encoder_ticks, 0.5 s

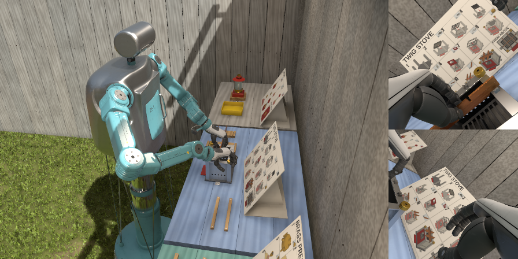R joints 49 57 -70 111 33 -30 36, 495 -171 203, 28 19 -94, 77 54 34, 32, tips 16 23 124, 24 71 125, 6 70 125. L joints 36 19 -65 111 -2 -90 68, 435 50 150, 11 0 -99, -99 -4 -11, 0, tips 14 -41 124, 23 -53 125, 6 -54 125. Torso joints 441. Base. Camera 613 -1352 1073, -19 85 -50, 98 20 -3
2610,2693,1253,3313,2424,1706,2454,32,16,23,124,24,71,125,6,70,125,2453,2268,1307,3307,2026,1021,2825,0,14,-41,124,23,-53,125,6,-54,125,441,0,0,2048

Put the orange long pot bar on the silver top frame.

2610,2693,1253,3312,2425,1707,2454,32,16,23,124,24,71,125,6,70,125,2448,2268,1304,3297,2020,1034,2828,0,16,-51,121,22,-48,123,6,-49,123,441,0,0,2048
